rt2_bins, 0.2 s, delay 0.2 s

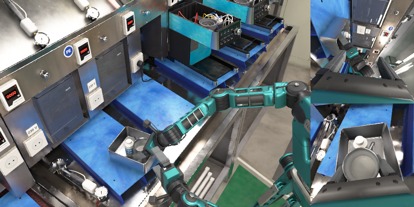R 692 -246 919, 59 -37 -72, -52 -85 0, 76. L 647 -85 1039, 33 -94 -3, 1 -3 100, 94. Camera 731 574 1893, -10 -75 -66, -99 16 -4

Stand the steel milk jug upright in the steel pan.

0 128 128 127 128 128 128 8 128 128 128 128 128 128 0
